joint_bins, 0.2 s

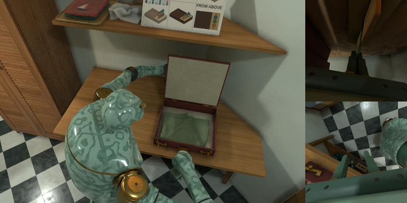R joints 81 46 -92 135 92 -105 24, 377 -154 71, 18 2 -98, -97 -15 -18, 41. L joints 79 51 -82 49 136 -51 -44, 684 426 73, 57 -40 -72, 56 83 0, 3. Torso joints 275. Base. Camera 45 -525 1184, 24 62 -75, 93 -36 1

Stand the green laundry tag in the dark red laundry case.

128 128 128 128 128 128 128 94 131 130 127 132 126 126 133 10 128 128 128 128
